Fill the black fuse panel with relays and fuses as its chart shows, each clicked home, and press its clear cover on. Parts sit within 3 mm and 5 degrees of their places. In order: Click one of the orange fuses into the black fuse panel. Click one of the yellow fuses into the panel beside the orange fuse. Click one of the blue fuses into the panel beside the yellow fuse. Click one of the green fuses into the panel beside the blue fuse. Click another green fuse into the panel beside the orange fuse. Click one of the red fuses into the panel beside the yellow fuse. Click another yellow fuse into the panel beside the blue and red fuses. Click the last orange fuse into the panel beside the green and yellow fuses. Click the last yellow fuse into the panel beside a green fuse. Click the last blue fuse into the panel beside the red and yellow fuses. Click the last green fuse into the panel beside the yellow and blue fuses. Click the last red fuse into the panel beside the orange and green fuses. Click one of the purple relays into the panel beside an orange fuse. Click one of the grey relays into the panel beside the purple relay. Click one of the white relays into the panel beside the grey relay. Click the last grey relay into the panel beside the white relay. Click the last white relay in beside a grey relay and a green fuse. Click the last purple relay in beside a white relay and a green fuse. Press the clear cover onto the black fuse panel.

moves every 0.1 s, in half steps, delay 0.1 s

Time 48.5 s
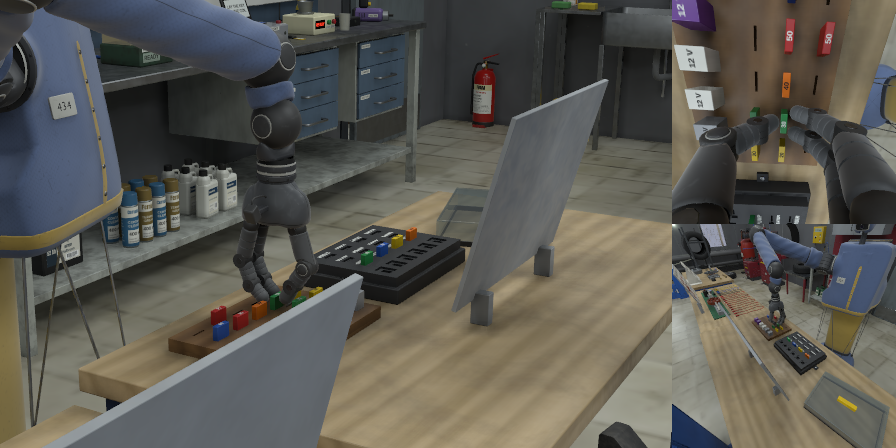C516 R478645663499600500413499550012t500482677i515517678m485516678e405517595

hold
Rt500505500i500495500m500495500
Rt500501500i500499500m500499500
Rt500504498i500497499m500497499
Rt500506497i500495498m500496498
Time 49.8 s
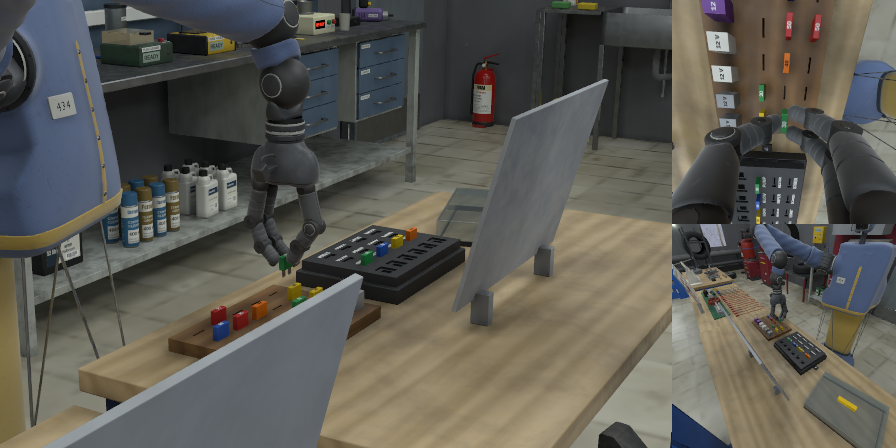C516 R483631671500600500413500550005t500486677i515514678m485513678e409507602

R561496605501500502500e589494570
R557496601e585498569
R559496601503500501500e582500573
R560496603e578504574
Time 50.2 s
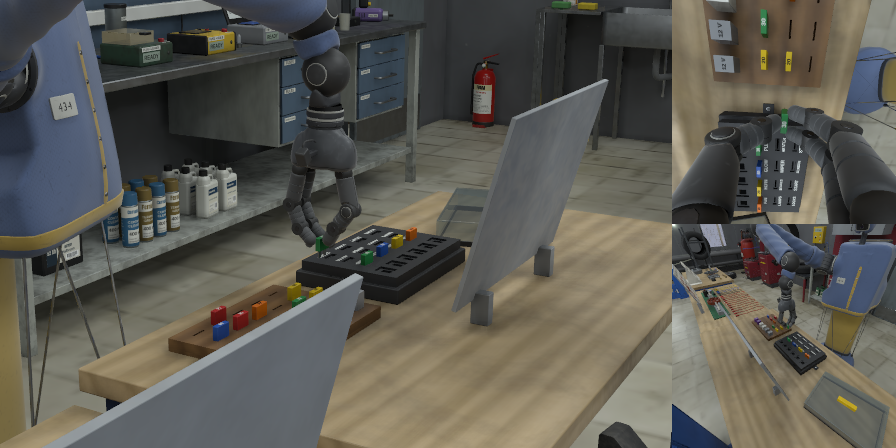C516 R497630693498600499413498550005t500486677i515514678m485513678e430504619

R561498605e575506577
R561498605502500499500e570508581
R560498603e566510582
R559496601502500499500e563512585
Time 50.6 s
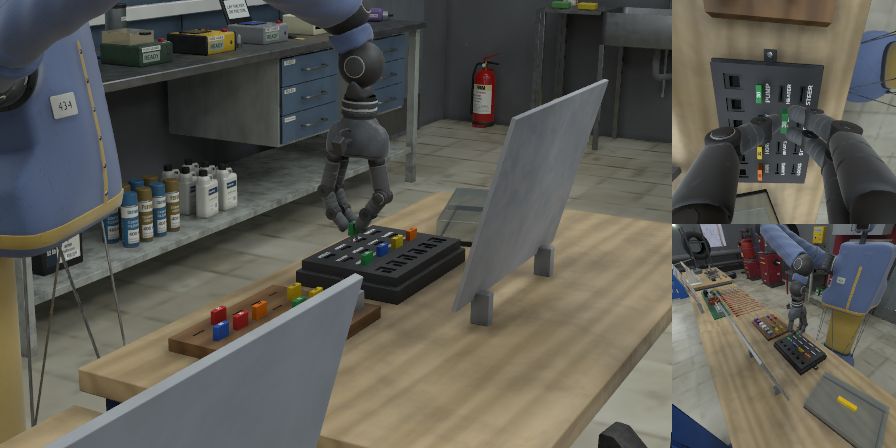C516 R511630716497600500413497550005t500486677i515514678m485513678e447504638

R556498596e558514582
R548504585e551518574
R537510564e539520557
R523516541e526520536
